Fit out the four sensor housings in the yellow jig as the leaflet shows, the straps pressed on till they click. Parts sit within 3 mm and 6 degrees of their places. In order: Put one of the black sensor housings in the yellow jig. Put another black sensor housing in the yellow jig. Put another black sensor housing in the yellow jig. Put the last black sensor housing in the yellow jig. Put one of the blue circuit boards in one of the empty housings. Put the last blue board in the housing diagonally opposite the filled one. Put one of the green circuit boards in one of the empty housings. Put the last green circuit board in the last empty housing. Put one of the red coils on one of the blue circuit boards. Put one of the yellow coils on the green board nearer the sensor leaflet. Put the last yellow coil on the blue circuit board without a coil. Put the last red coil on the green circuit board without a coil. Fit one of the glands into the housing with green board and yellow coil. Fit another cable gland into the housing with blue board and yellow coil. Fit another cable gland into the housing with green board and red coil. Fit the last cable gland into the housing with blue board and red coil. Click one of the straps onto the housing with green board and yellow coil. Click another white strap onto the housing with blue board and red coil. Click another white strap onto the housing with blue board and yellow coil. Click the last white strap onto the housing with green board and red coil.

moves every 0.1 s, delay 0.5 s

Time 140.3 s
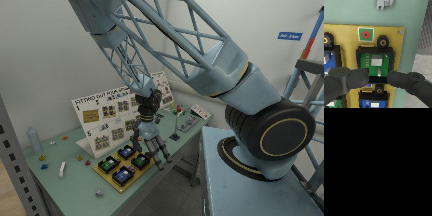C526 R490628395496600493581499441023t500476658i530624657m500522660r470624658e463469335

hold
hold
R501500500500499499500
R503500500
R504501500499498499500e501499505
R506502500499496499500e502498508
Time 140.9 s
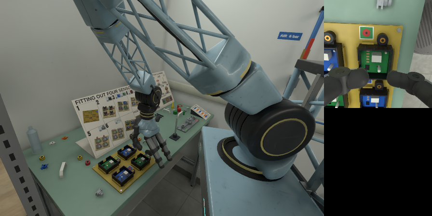C526 R490626395497600493581499441023t500476658i530624657m500522660r470625657e465467334

R507502500499495498500e502498509
R509502499499494498500e502498510
R510503498498493498500e502498511
R512503499498492498500e503498513
R513503499498490498500e504497514
R514503499498489497500e504496516
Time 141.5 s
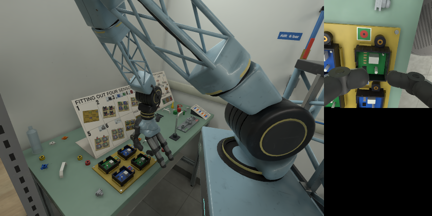C526 R492627395498600492583497444023t500476658i530624657m500522660r470625657e465467335

R514503499497488497500e504496517
R515503500497487497500e505496518
R516503499497487498500e506497519
R516503499496486498500e507496520
R516503500496484498500e508496521
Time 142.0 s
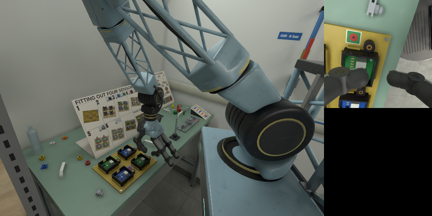C526 R497628394503599489590492456023t500476658i530624657m500522660r470625657e467465341

R516503501496483498500e509496521
R516502500496482499500e509495522
R516502501496482500500e510495522
R515502502495481500500e511495522
R514501503495480500500e513495522
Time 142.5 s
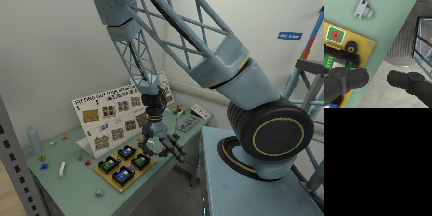C526 R506630394511598485597487479023t500476658i530624657m500522660r470625657e470463351

R513501504496479501500e514494522
R512501504496479502500e514494522
R511501504496479502500e515494522
R510501506496478502500e517494522
R509501507496478503500e518494521
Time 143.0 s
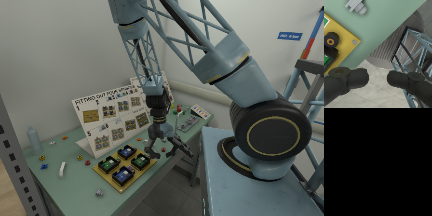C526 R514632394517597482598485514023t500476658i530624657m500522660r470625657e476460363

R507501507496478504500e518494520
R506501508497478504500e519493520
R505500509497477505500
R503500509498477505500
R502500510498478505500
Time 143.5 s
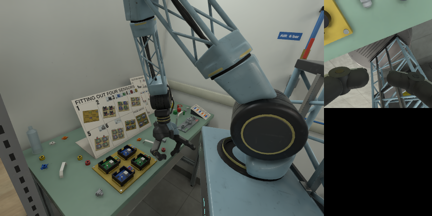C526 R520632396521596483585491552023t500476658i530624657m500522660r470625657e484457375

R500500510499478505500e522493517
R500499511499479506500e524492517
R499498512500479506500e523493514
R497498511500479506500
R496498511501480506500
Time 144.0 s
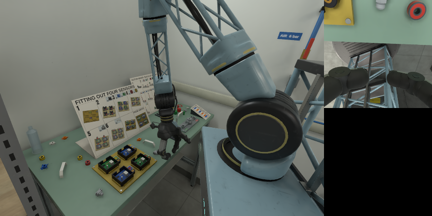C526 R523633401520597486556500583023t500476658i530624657m500522660r470625657e495454385

R496498512501481505500
R496498512501481505500
R495497511502482505500
R495497511502483505500
R494496510502484505500
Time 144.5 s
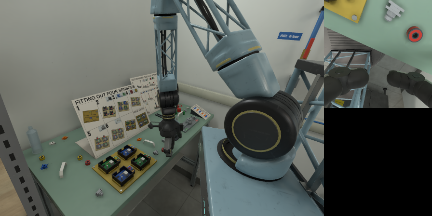C526 R523632407515599493519505598023t500476658i530624657m500522660r470625657e506450392

R494496510502485505500
R495496509503486505500
R495496508503487504500
R494496508502489503500
R495497508502490503500
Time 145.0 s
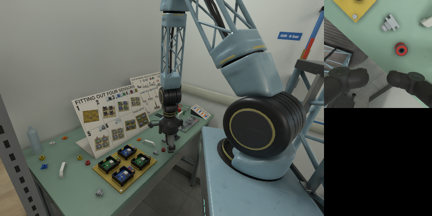C526 R521631412508600499487502599023t500476658i530624657m500522660r470625657e515448396

R496497507502491503500
R496497505502492503500
R496497504502493502500
R498498503502495502500
R498498503501496501500
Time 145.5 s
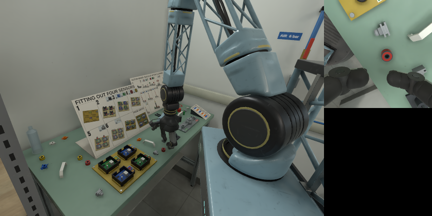C526 R517629418500600505460496591023t500476658i530624657m500522660r470625657e523445398

hold
R499499501500499501500
hold
hold
hold
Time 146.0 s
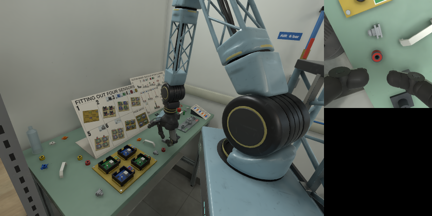C526 R515627421495600508448490585023t500476658i530624657m500522660r470625657e527444399

R500487500t500499500m500501500
R500479500t500496500m500504500
R500496499
R500522500500500499500m500503500
R499534502500500499500
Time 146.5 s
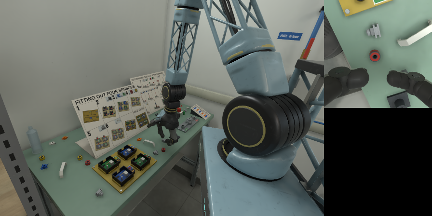C526 R515627421494599509446490583023t500476658i530624657m500522660r470625657e529444399

R500529500
R501516498
hold
hold
hold
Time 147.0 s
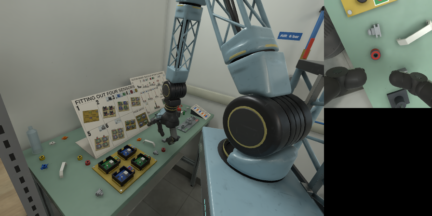C526 R515626421494599509446490583030t500472658i530624657m500526660r470625657e529444399

R499507499
R498516500
R498519500
R499516500
R500509499
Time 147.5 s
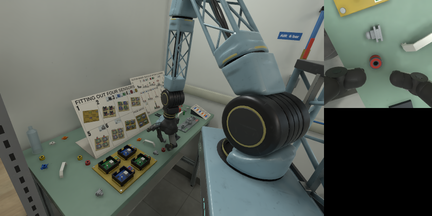C526 R515634422495599509446490583031t500472658i530624657m500526660r470625657e524450406

R500503500
hold
R501500500
hold
hold
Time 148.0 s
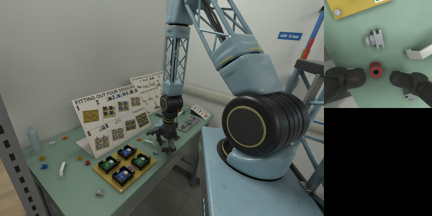C526 R514641421495599509446490583031t500472658i530624657m500526660r470625657e521457411

hold
hold
hold
Rt500505500m500496500
Rt500507500m500495500
Rm500495500
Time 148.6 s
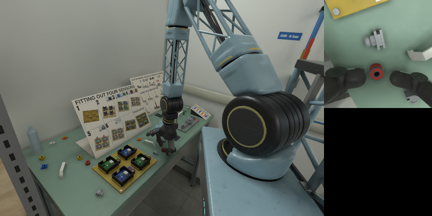C526 R514642422495599509446490583031t500472658i530624657m500526660r470625657e521458412

Rm500495500
Rt500502500m500495500
Rt500502500m500495500
Rt500503500m500495500
Rt500504500m500495500
Rt500500499m500498499
Rt500501498i500497503m500495497r500496503
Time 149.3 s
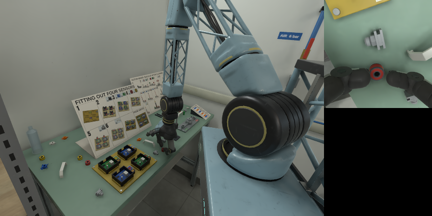C526 R514642422495599509446490583019t500478658i530624657m500521660r470625657e520458412

R500501500t500503497i500493506m500493495r500493506
Ri500493506m500494496r500493506
Rt500505498i500492506m500493497r500492506
Ri500492506r500492506
Ri500492506r500492506
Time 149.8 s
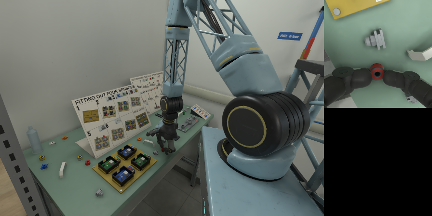C526 R514642421495599509446490583014t500480659i530624657m500517661r470625657e521457411

Ri500492505r500492505
Rt500504498i500492505r500492505
Ri500492505r500492505
Ri500492505r500492505
Ri500494503r500492504
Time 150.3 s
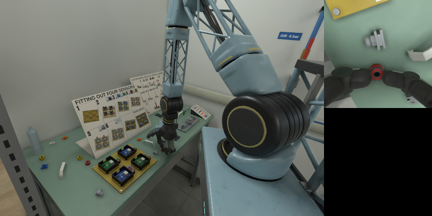C526 R514642422495599509446490583014t500479658i530615665m500516661r470614665e520458412

hold
hold
R500492500i500497501r500497501
R500478500
R490468493500493500500i500497501
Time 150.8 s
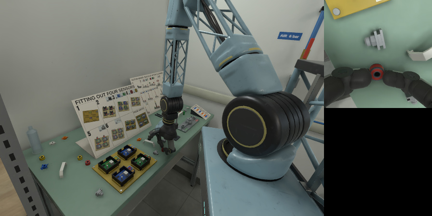C526 R514642421495599509446490583014t500479658i530602673m500516661r470603673e520458412

R474466482500482500500
R459475472500472500500
R451489464500466500500
R450498459500463500500
R452501454500461500500
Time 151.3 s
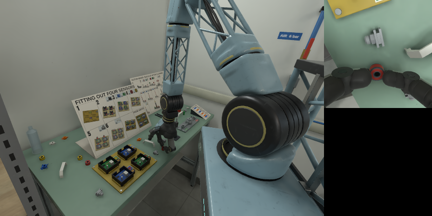C526 R514638422495599509446490583014t500479658i530597676m500516661r470595676e522454408

R458500449500461500500
R465500445499462500500
R471500442499463500500
R477500439499463500500
R483504447499469501500
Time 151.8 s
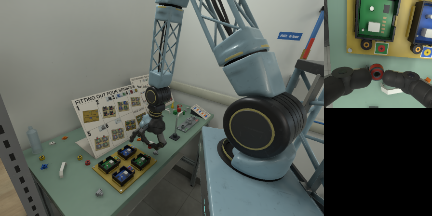C526 R493628407491599506412489547014t500479658i530595676m500516661r470595676e514445391

R489511465499480501500
R494513483499490500500
R498508494500496500500
hold
hold
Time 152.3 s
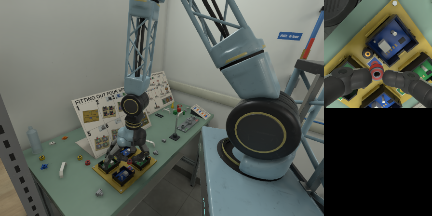C526 R474628378490600499403490479014t500479658i530595676m500516661r470595676e499445375

hold
hold
R498499498
R497499497
R497500498
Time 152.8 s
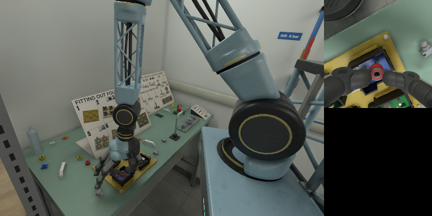C526 R471632368491600497409490459014t500479658i530595676m500516661r470595676e491448369

R499502500
R500505500
R501507500
R500508500
R500507500
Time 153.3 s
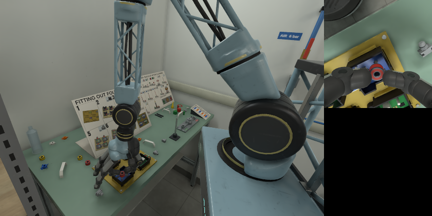C526 R470632367490599497409490460014t500479658i530595676m500516661r470595676e491448369

R500504500
hold
hold
Rt500503499m500494497
Rt500501500m500498499
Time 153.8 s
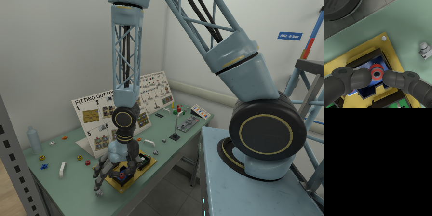C526 R470634367490599497409490460014t500479658i530595676m500516661r470595676e488451369

Rt500499500m500501500
hold
Rt500499500m500502500
Rt500497500i500512494m500505500r500512494
Rt500495499i500517491m500507499r500520489
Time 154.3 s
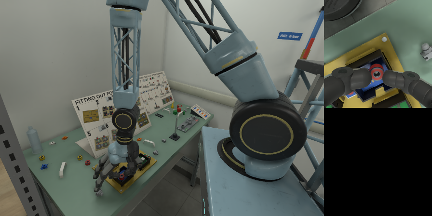C526 R470636367490599497409490460014t500479658i530595676m500516661r470595676e487452369

Rt500496499i500517490r500520488
Ri500516489r500516489
Ri500513490m500501500r500511491
Ri500510492r500508494
hold
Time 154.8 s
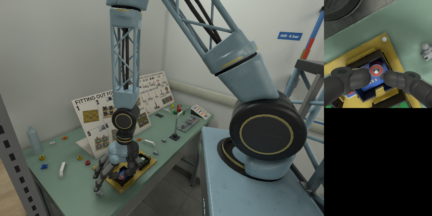C526 R470636367490599497409490460017t500478659i530597675m500518661r470597675e487452369

hold
R498487501500501500500t500498500m500502500r500501499
R493476503500502500500t500497500i500501499m500503500
R481474510500505500500
R467481516501509500500
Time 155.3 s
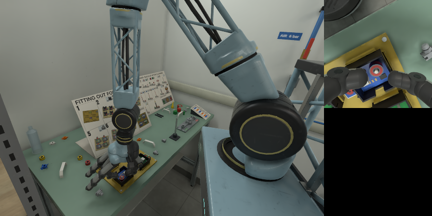C526 R470636367490599497409490460026t500474657i530622660m500524660r470622659e487452369

R456490521501511500500
R453496521501512501500
R453499522501512501500
R453500522502513501500
R453501522502513501500
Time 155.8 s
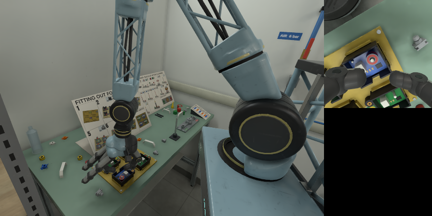C526 R467628369490599497408490463031t500472657i530624657m500526660r470625657e495446369

R453500521502512501500
R454500523502512500500
R454501521502512500500
R457507520502511501500
R463514517502509501500
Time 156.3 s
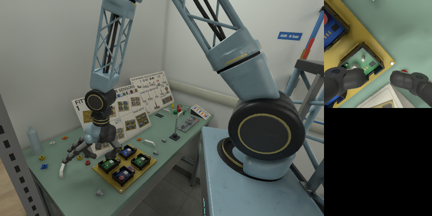C526 R445625380490599501402490481032t500471657i530624657m500526660r470625657e491449370

R476520512502506501500
R488521505501503501500
R497514502
hold
hold
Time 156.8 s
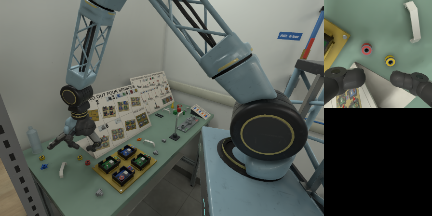C526 R419626393491599506401490506032t500471657i530625657m500526660r470625657e481458369

hold
R501509499
R501517498
R500520498
R500516499
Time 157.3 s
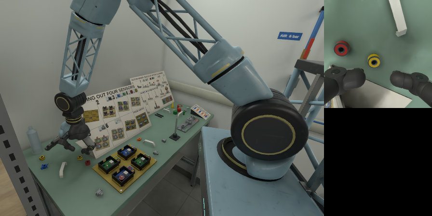C526 R412634397491599508401490512032t500471657i530625657m500526660r470625657e473466370

R501510500
R500504500
hold
hold
Rt500503500m500498500
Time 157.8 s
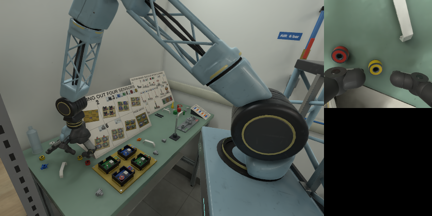C526 R413640396491599508401490512032t500471657i530625657m500526660r470625657e471469370

Rt500507500m500495500
Rt500506500
Rm500495500
Rt500502500m500495500
Rt500502500m500495500
Rt500503500m500495500
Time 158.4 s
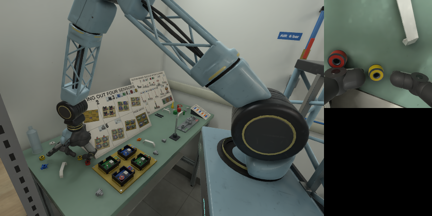C526 R413642396490599508401490511031t500472657i530625657m500526660r470625657e469471370

Rt500504500m500495500
Rt500504500m500495500
Rt500500499m500498499
Rt500501498i500496504m500495497r500495504
Rt500502498i500493506m500494496r500493506
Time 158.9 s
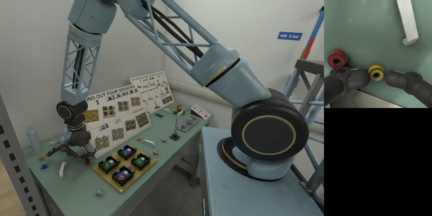C526 R413642396490599508401490511018t500477658i530625657m500519660r470625657e469471370

R500498500i500493506r500493506
R501488500t500504499i500492506m500493497r500492506
R504477499i500492506r500492506
R511471496500499500500i500492506r500492506
R519473493500498500500i500492505r500492505
R530480489500498500500i500492505r500492505
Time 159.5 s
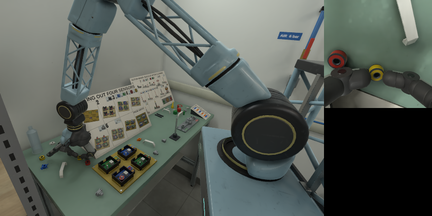C526 R413642396490599508401490511014t500478658i530622660m500516660r470621660e469471370

R541488485500497500500i500493504r500492505
R547495483500496499500i500492504r500492505
R548499483500496499500
R547500483500497499500t500505498i500494503r500497501
R545501483500497500500i500494503
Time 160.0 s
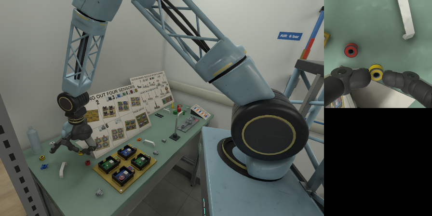C526 R417632395490599508401489510014t500478658i530610669m500516660r470609669e476462368

R535506487r500499500
R522511492500499499500i500497501r500497501
R509509497
Rr500497501
R501500500
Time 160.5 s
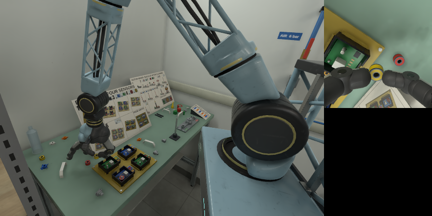C526 R440629385489599508401489504014t500478659i530599674m500516660r470599675e485452364

hold
hold
R500501500
R501504500
R501508500
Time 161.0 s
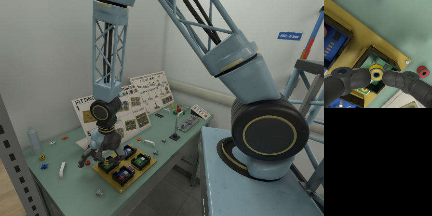C526 R450632381489599508401489502014t500479659i530594676m500516661r470596676e484451362

R500510500
R500507500
hold
hold
hold
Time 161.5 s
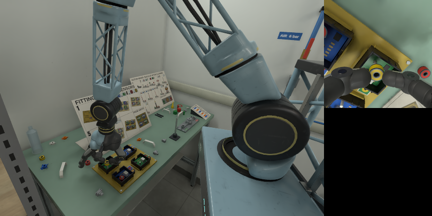C526 R451633381490599508401489502014t500479659i530594676m500516661r470595676e484452362

Rt500503498m500495497
Rt500501499m500498499
Rt500499500m500501500
hold
Rt500499500m500502500
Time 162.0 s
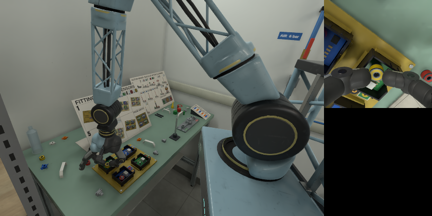C526 R451635381490599508401489502014t500479659i530594676m500516661r470595676e481454362

Rt500497500i500511494m500505500r500511494
Rt500495500i500517491m500507500r500517491
Rt500496500i500517491r500517490
Rt500498499i500515490r500515490
Ri500514490r500513490
Ri500511491
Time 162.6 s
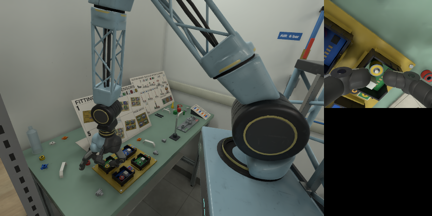C526 R451635381490599508401489502016t500478658i530595676m500517661r470595676e481454362

Rm500500499r500507495
Ri500503497
hold
hold
R501486500t500497500m500503500
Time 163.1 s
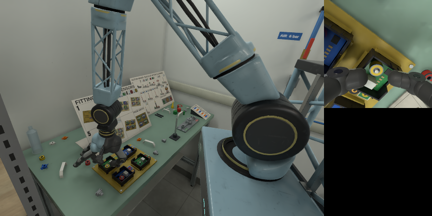C526 R451635381490599508401489502026t500474658i530620661m500523661r470619661e481454362

R503471499
R511458496
R518453494
R522452493
R525453492
R526454492
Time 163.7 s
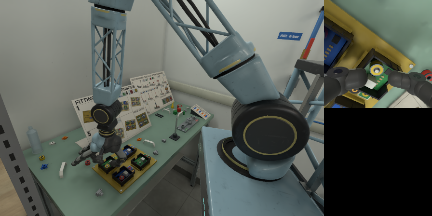C526 R451634381490599508401490502027t500474657i530624657m500524660r470625657e483453362

R525455492
R524456492
R524457492499500499500
R524458492
R521457492499501499500
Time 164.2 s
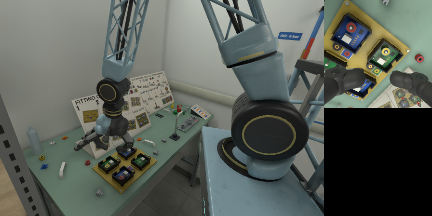C526 R460610378489599508401489502032t500471658i530624657m500526660r470625657e507434355

R516454493499504499500
R507453495498507500500
R482465501497515501500
R455480507495523501500
R437493511495527501500
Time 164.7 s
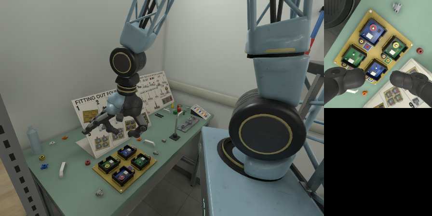C526 R473587373489599508401489502032t500471658i530624657m500526660r470625657e538421344

R435498512496527502500
R438499511497526504500
R438500511497526505500
R437502512497526505500
R437503512498526505500
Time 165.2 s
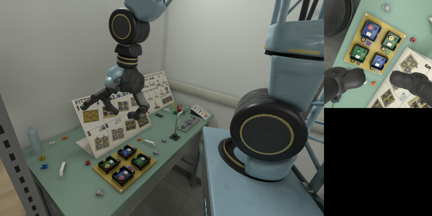C526 R469567372488599506404487523032t500471658i530624657m500526660r470625657e553418336

R438505511499526506500
R438509511499526506500e455519506
R439514510500526506500e453522503
R440520511500525506500
R442526509501524506500
